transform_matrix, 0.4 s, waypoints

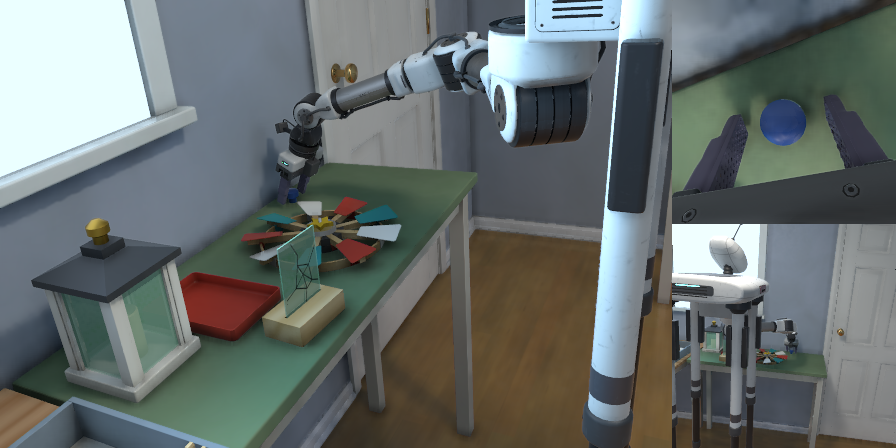R 879 -327 23, 40 -5 -91, -14 -99 0, 63. Base. Camera 62 858 565, 47 -79 -40, -88 -47 -11
matrix: 0.904 -0.138 0.404 0.879 -0.127 -0.990 -0.054 -0.327 0.407 -0.003 -0.913 0.023; gripper: 0.063
base: 0.000 0.000 0.000

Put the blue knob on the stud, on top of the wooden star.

matrix: 0.904 -0.139 0.404 0.879 -0.128 -0.990 -0.054 -0.327 0.407 -0.003 -0.913 0.023; gripper: 0.000
